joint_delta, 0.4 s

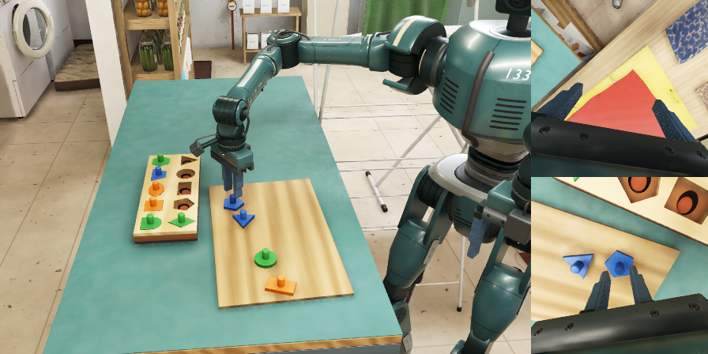R joints 80 66 -91 91 -94 81 30, 466 -400 57, 0 -1 -100, -8 -100 1, 30. L joints 103 50 -89 95 -80 100 -134, 480 254 240, 0 0 -100, 0 100 0, 110. Torso joints 445. Base. Camera 1133 421 755, -58 -62 -53, -73 69 0

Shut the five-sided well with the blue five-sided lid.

R487492497487495485496500 B500500500
